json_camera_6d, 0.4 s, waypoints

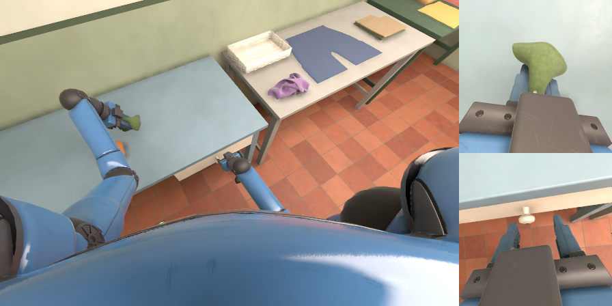R -26 29 892, -33 -13 94, 85 -48 23, 56. L -453 -133 776, 27 18 94, 16 96 -23, 22. Base. Camera 1581, 0 -45 -90
{"right": {"position": [-0.026, 0.029, 0.892], "rotation": [-0.415, -0.870, -0.265, 0.848, -0.476, 0.233], "gripper": 0.056}, "left": {"position": [-0.453, -0.133, 0.776], "rotation": [0.948, -0.216, -0.234, 0.161, 0.959, -0.234], "gripper": 0.022}, "base": [0.000, 0.000, 0.000]}

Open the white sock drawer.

{"right": {"position": [-0.040, 0.052, 0.905], "rotation": [-0.387, -0.878, -0.282, 0.862, -0.453, 0.228], "gripper": 0.056}, "left": {"position": [-0.453, -0.133, 0.776], "rotation": [0.949, -0.210, -0.236, 0.154, 0.960, -0.234], "gripper": 0.013}, "base": [0.000, 0.000, 0.000]}
